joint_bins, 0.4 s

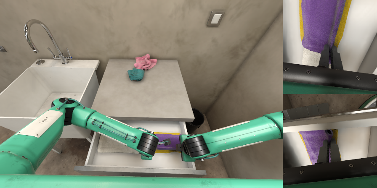R joints 72 49 -124 136 -151 71 14, 341 -205 786, 25 1 -97, -97 0 -25, 5. L joints 60 14 -107 119 39 -91 21, 346 -22 786, 25 0 -97, -97 1 -25, 5. Torso joints 673. Base. Camera 133 0 1461, 66 1 -75, 2 -100 0

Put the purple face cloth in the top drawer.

123 127 127 127 122 129 131 10 125 127 125 127 124 128 130 16 128 128 128 128
